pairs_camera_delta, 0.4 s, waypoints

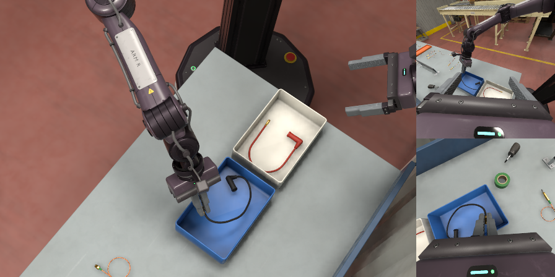R -12 164 1543, 22 75 62, -87 45 -22, 5. L 297 -104 1353, -89 11 44, 16 -83 54, 110. Camera 1610, 6 -37 -93

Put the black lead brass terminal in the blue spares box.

R: position x=+8 y=+45 z=+43 rotation rx=+3.2 ry=-2.5 rz=-0.8 grip=-5 | L: position x=+1 y=+0 z=+0 rotation rx=-0.1 ry=-0.1 rz=+0.0
